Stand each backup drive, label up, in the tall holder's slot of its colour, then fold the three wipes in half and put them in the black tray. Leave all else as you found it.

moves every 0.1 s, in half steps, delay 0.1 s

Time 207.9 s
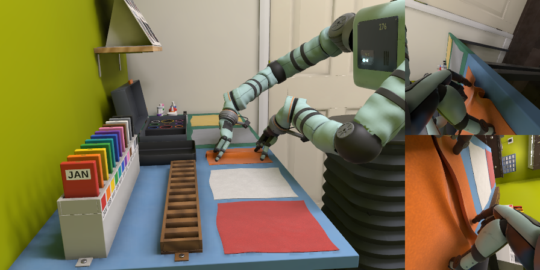C514 R506582506450587497505499400053t515493602i513580606m505537562e571522582 L541582507449586499504501400055t512507602i513415605m505464562e576547412

Lt504499500i501509502
Lt501499501i501509502
Lt504499501i502509502
Lt501499501
Lt503499500
hold
Lt504499500
Lt503499500
Lt502499500
Ri501494501
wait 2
Lt504499500
Lt501499500
Lt503499500
Ri502494501 Lt501499500
Lt503499500
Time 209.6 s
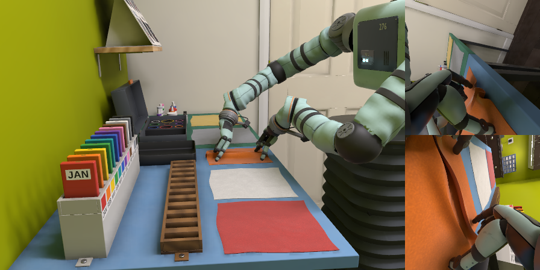C514 R506582506450587497505499400053t515493602i513580606m505537562e571522582 L541582507449586500504502400053t513507602i513419606m505464562e576547412

Lt500499500
Lt503499500
Lt500499500i502507501
Lt503499500
Lt500499500
Lt503499501
Lt500499501
Lt503499501
Ri503494501
hold
Lt503499500
Lt504500500
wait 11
Ri502494501
hold
hold
hold
hold
hold
hold
hold
hold
R501494502t501508504i501488503 L500492496t503495502i502511502
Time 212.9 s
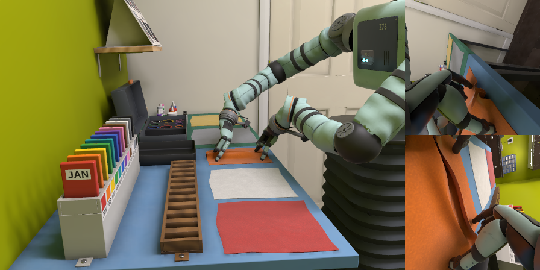C514 R506582506450587497505499400053t515493602i513580606m505537562e571522582 L541582507449586499504502400053t514507603i513420606m505464562e576547412

R501482502t501511504i501485503 L500480496t504491504i502515503
R502470499t500509503 L499470498
R503468496503500501500t498507501i500501500 L502468499497500499500t497496501i499496499
R503480496t498511500i499501499m500500498 L505480496t496497500
